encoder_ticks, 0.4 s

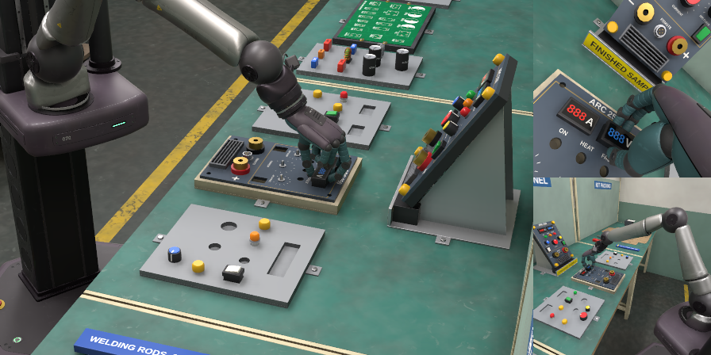R joints -9 39 18 78 0 28 -19, 637 271 46, 0 0 -100, 78 62 0, 25, tips 14 27 125, 24 66 125, 6 66 125, -10 43 56, -22 42 51. Torso joints 520. Base. Camera 1744 -600 870, -71 48 -51, 56 83 0
1942,2496,2251,2936,2049,2371,1831,25,14,27,125,24,66,125,6,66,125,-10,43,56,-22,42,51,520,0,0,2048

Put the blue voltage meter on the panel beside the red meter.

1942,2501,2250,2939,2049,2364,1830,10,14,30,125,24,65,125,6,65,125,-10,43,56,-21,41,51,520,0,0,2048
